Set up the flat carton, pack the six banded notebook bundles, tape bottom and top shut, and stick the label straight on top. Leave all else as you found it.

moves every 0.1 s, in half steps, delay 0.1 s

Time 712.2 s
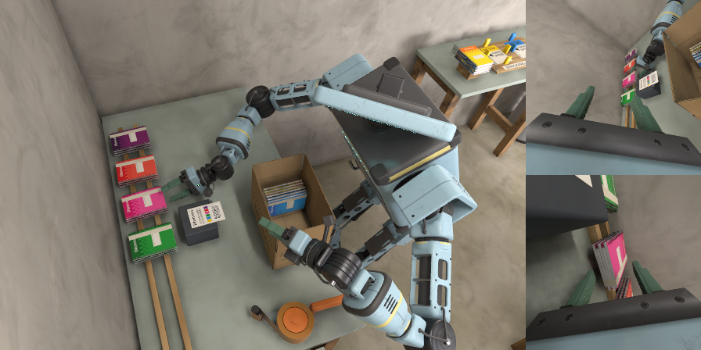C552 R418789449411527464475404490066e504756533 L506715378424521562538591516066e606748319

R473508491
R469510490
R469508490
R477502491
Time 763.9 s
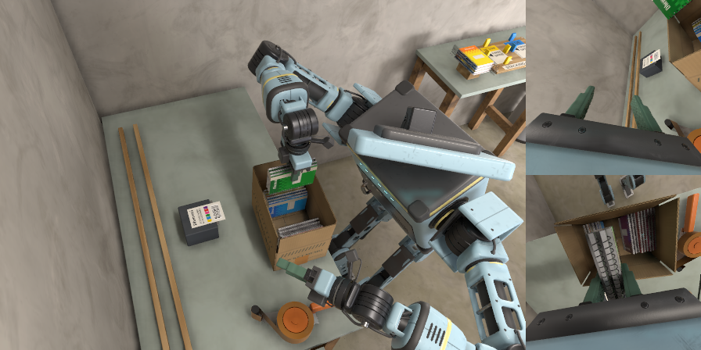C552 R525724427499600505530505405028e507680498 L516715351418523552537591517066e631714293

hold
hold
hold
R504538501502500500500e494510499
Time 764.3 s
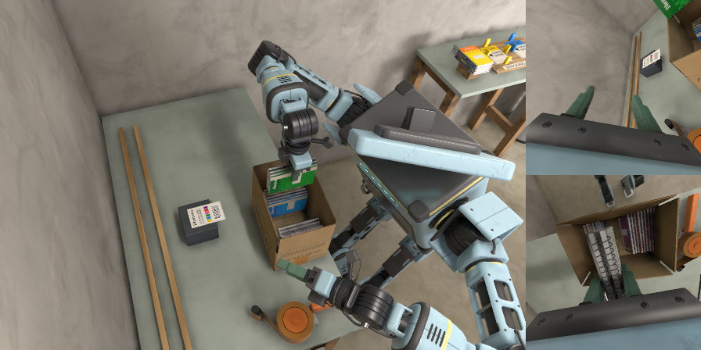C552 R525724427499600505530505405028e507680498 L516715351418523552537591517066e631714292

R508578502e487524495
R507596503504500501500e483530491
R507592503504500501500e482532488
R509590504504500501500e483532484
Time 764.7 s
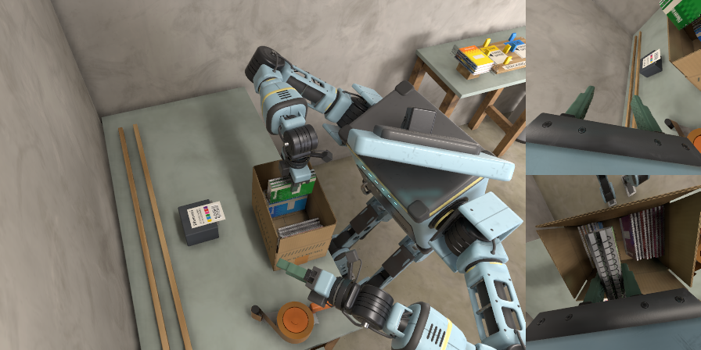C552 R526741427498600507530507405028e504684497 L516715351418523552537591517066e631714292

R509590504504500503500e483532480
R511592506504500501500e484536478
R513590507504500501500e482542478
R513586507e484542478
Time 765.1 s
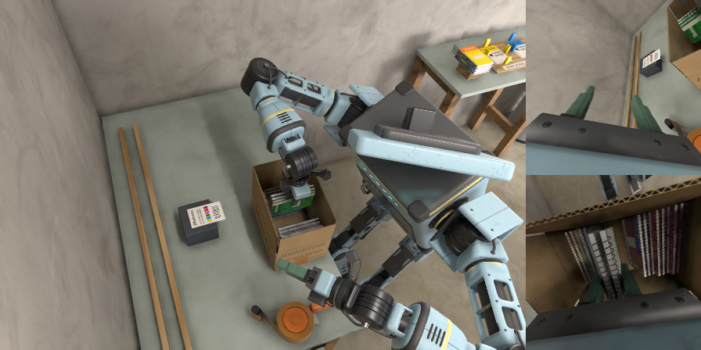C552 R528761428497599510530511405028e501692492 L516715351418523552537591517066e631714292

R511582506502500500500e489538475
R507574507502500500500e489536484
R503562505e490534488
R502550502e494526487
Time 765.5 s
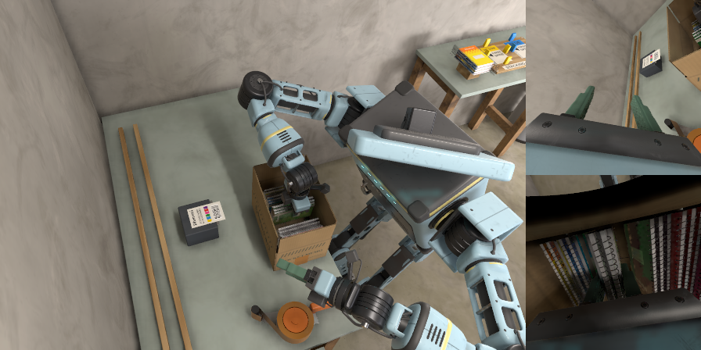C552 R530780429497599512529512405028e497702487 L516715351418523552537591517066e631714292

R500538502
R499522504494500499500
R497506506490500498500
R497506504493500497500
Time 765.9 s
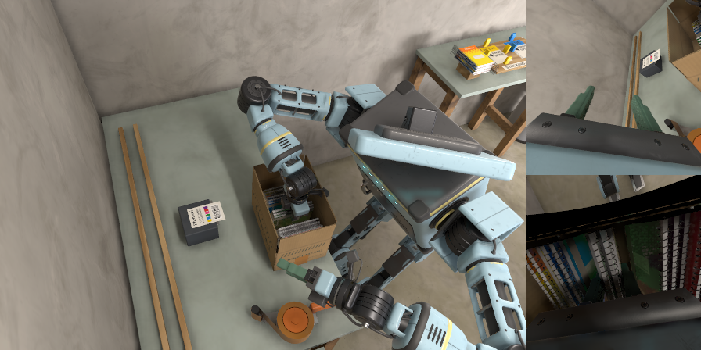C552 R530784430497600508530508405028e496705489 L516715351418523552537591517066e631714292

hold
hold
R500506500500500500514
hold
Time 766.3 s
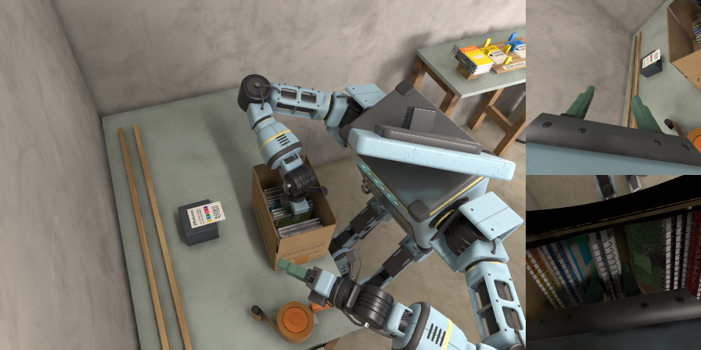C552 R530785430498600507530507405032e496706490 L516715351418523552537591517066e631714292

hold
hold
R500496500
R500476500
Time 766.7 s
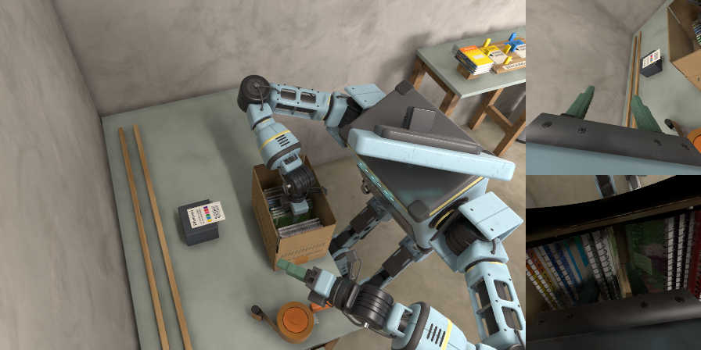C552 R530785430498600507530507405042e496706490 L516715351418523552537591517066e631714292

R498454498
R499444496
R501440496
R501430496e513458509
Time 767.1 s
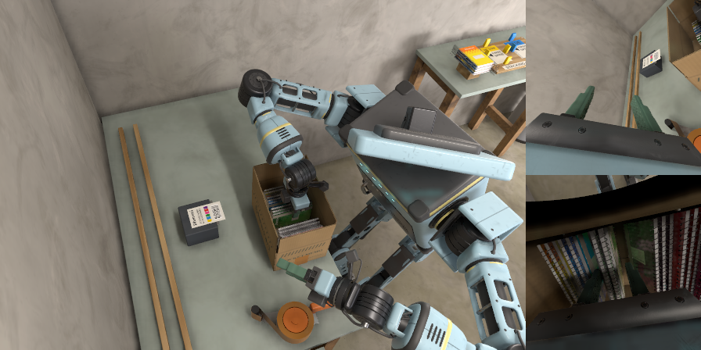C552 R530774429498600506530507405042e498700493 L516715351418523552537591517066e631714292

R500420498e516454511
R500414498e518454514
R498412500e517458516
R498408500e518462514
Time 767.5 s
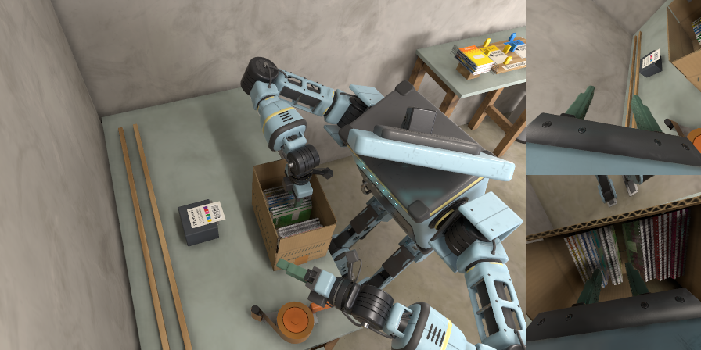C552 R530756429498600506530507405042e501690496 L516715351418523552537591517066e631714292

R500412500e518464512
R500438500e515472507
R500462500
R498484500
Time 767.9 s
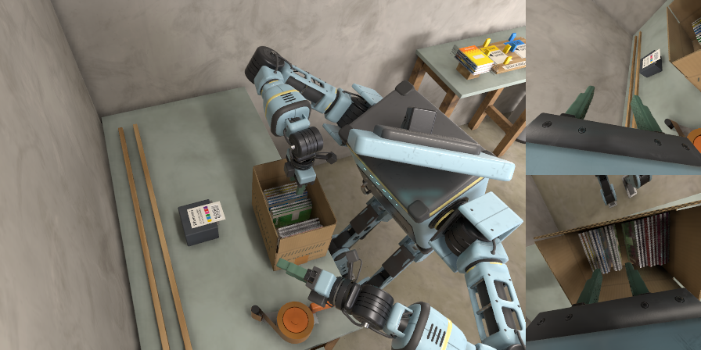C552 R530741429498600506530507405042e504684498 L516715351418523552537591517066e631714292

R498496500
hold
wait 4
R500502500
hold
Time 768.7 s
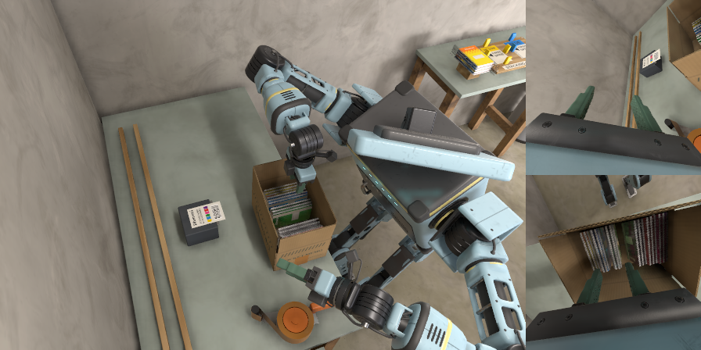C552 R530741429498600507530507405042e505684498 L516715351418523552537591517066e631714292

hold
hold
R500494500e491514496 L500494500e496510499
R500480498e478536490 L502478502e492526500
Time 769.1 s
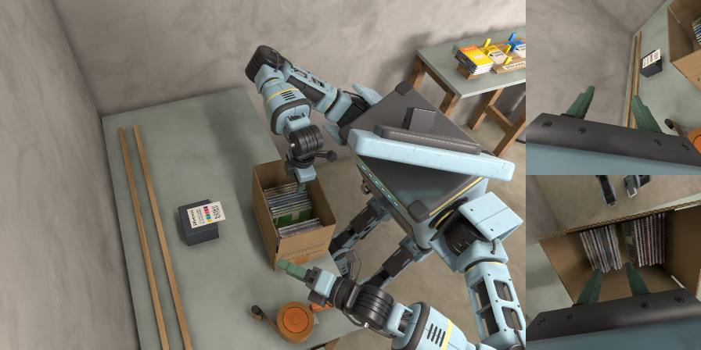C552 R530741429498600507530507405042e504684498 L516715351418523552537591517066e631714292

R500464498500500502500e474542485 L502460502e487530506
R500452500e479530482 L500448500500500502500e482522509
R500444500e489514484 L500442500e483510513
R502448500500500500500e496504487 L502448500e485502515
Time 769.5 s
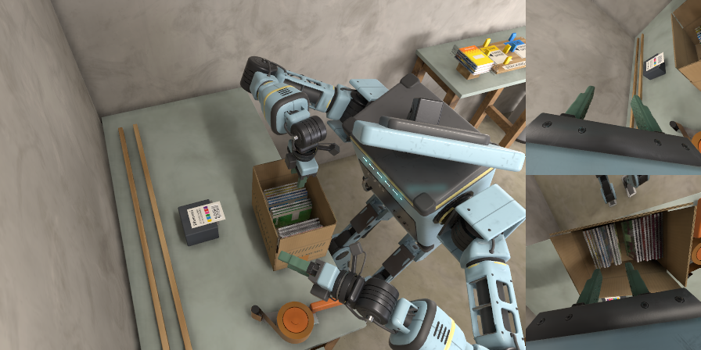C552 R530730429497600506530507405042e500692494 L517704351418522552536592517066e627720294

R502454500e502496490 L502452500e489494516
R500460500e504496491 L500460500e490492518
R500468500e506500491 L498468500e490496520
R500480500500500498500e509508494 L496482499500498498500e493504525
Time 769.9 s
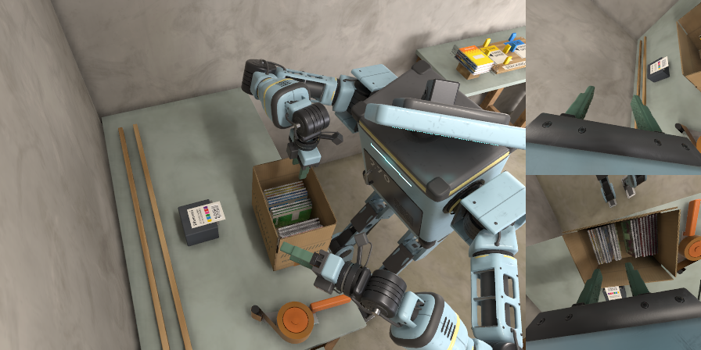C552 R530721429497600506530507405042e500691492 L517694351418522552535592517066e625718298

R498498498e505522493 L494504499e491518523
R498504498500500498500e502520492 L496510499500500498500e493518513
hold
R500496500
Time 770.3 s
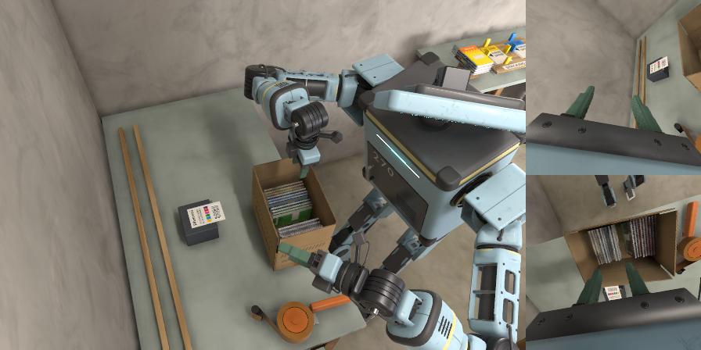C552 R530721429499600507530507405042e501694491 L516696351418524552537591517066e624721301

L502492500
hold
B493496495
B482490487
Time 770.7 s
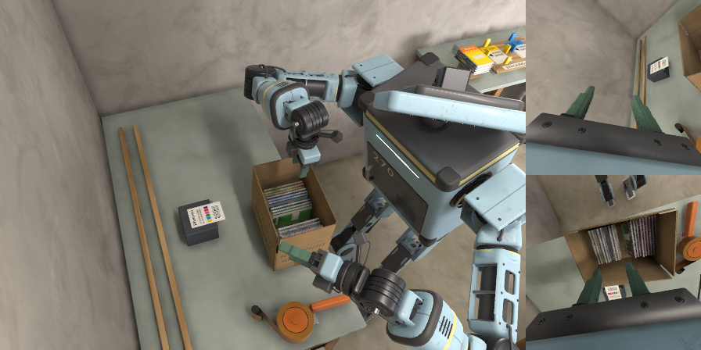C552 R530721429498600506530507405042e501694491 L516695351418523552537591517066e624721301

B469484478
B458478470
B450474465
B447473463
